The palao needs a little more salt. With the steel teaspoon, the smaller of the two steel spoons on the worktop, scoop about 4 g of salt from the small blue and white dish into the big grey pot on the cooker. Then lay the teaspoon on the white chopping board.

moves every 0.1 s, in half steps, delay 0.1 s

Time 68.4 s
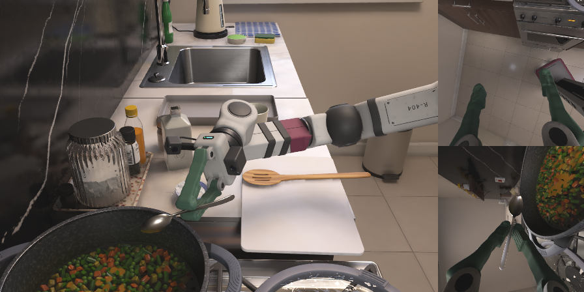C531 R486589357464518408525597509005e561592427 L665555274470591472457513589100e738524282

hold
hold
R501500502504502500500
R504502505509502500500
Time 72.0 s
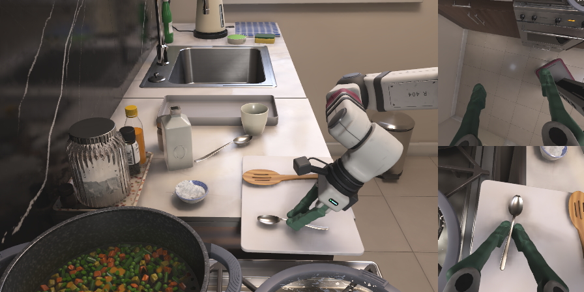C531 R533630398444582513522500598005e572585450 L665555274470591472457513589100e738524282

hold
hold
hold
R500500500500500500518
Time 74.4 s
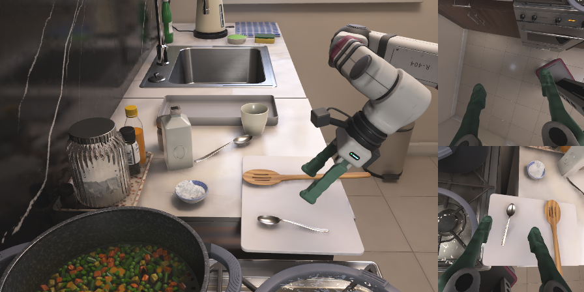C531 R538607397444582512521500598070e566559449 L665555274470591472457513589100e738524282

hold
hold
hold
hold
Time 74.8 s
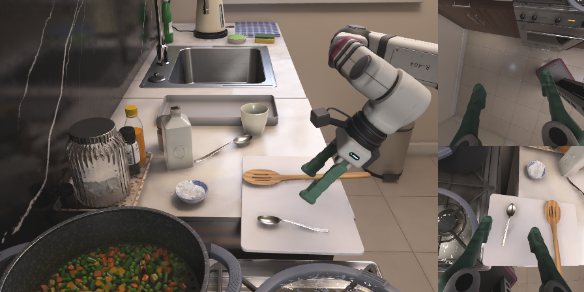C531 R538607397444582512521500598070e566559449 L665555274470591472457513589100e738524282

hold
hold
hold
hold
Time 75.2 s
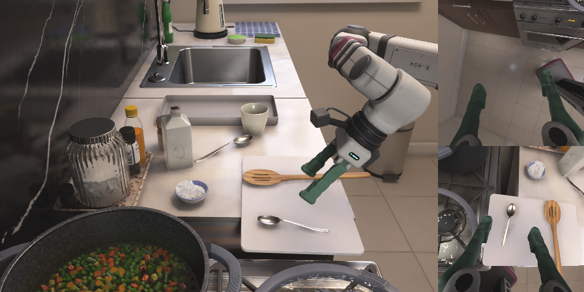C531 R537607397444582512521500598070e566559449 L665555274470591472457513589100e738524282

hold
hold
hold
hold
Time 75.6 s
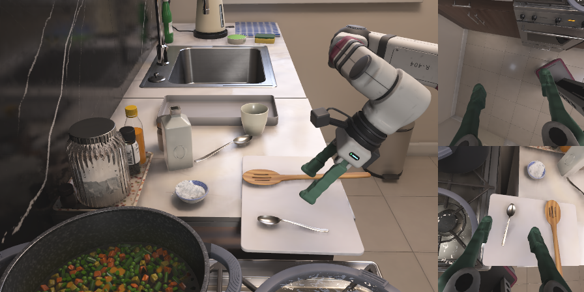C531 R537607397444582512521500598070e566559449 L665555274470591472457513589100e738524282

hold
hold
hold
hold
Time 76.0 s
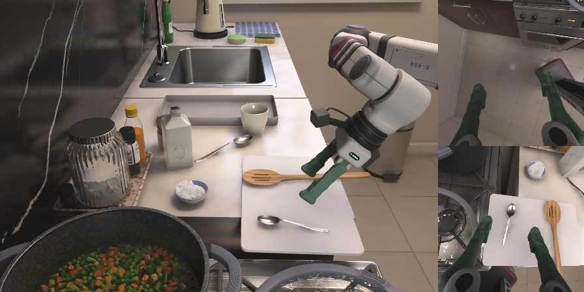C531 R537607397444582512521500598070e566559449 L665555274470591472457513589100e738524282

hold
hold
hold
hold
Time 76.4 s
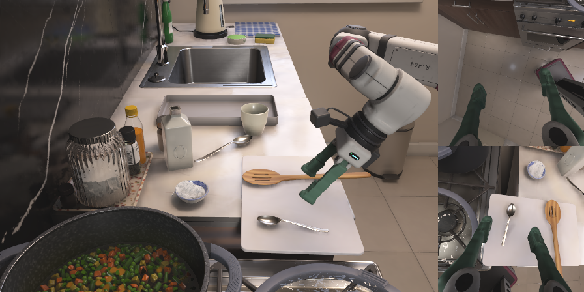C531 R537607397444582512521500598070e566559449 L665555274470591472457513589100e738524282

hold
hold
hold
hold
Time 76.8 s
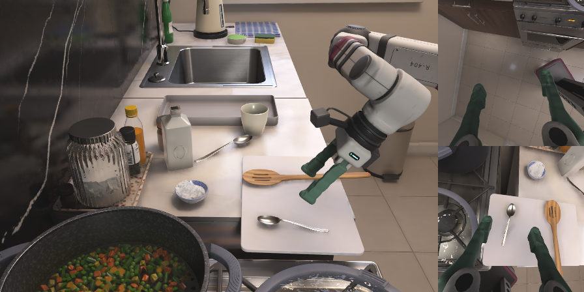C531 R537607397444582512521500598070e566559449 L665555274470591472457513589100e738524282

done
